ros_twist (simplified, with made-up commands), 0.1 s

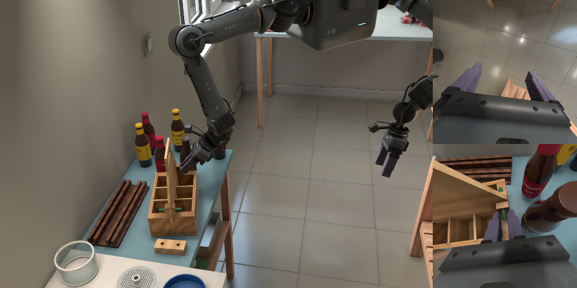R 14 -631 113, -29 -61 -74, -90 43 -1, 18. L 378 -33 122, 6 -35 -94, -81 53 -25, 94. Camera 1255 -1038 1074, -76 33 -56, 43 90 -6

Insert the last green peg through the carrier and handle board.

right_twist: {linear: {x: 0.010, y: 0.007, z: -0.001}, angular: {x: 0.00, y: 0.00, z: 0.00}}
right_gripper: {position: 0.056}
left_twist: {linear: {x: 0.000, y: 0.000, z: 0.000}, angular: {x: 0.00, y: 0.00, z: 0.00}}
left_gripper: {position: 0.094}
